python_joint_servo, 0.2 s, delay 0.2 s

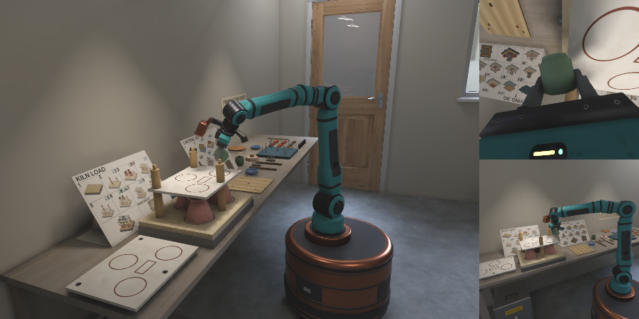R joints -34 0 97 -30 78 48, 641 254 256, 36 -35 -86, 21 93 -29, 56. Base. Camera 533 1759 648, 1 -96 -27, -100 0 -3
arm.servo_j([-0.587, 0.005, 1.691, -0.531, 1.354, 0.832])
arm.gripper.move(0.056)
base.move(0.000, 0.000, 0.000)

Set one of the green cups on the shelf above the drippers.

arm.servo_j([-0.764, 0.105, 1.615, -0.884, 1.270, 1.294])
arm.gripper.move(0.047)
